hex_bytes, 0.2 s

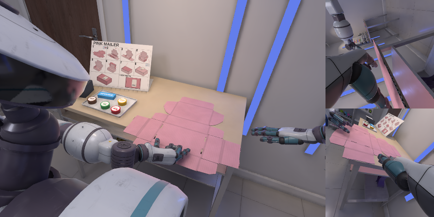R 522 615 558, -13 99 2, -65 -10 75, 35, tips 73 128 91, 38 177 120, 6 189 125. L 65 613 582, 35 33 87, -93 0 38, 85, tips 21 14 152, 22 -129 153, 8 -55 93. Base. Camera 1445, 2 58 82, 100 -4 0

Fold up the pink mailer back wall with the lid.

7B98F67C08307D079BB3F800800800800800800800800800800800800800800800495800800800800800800800800800800800800
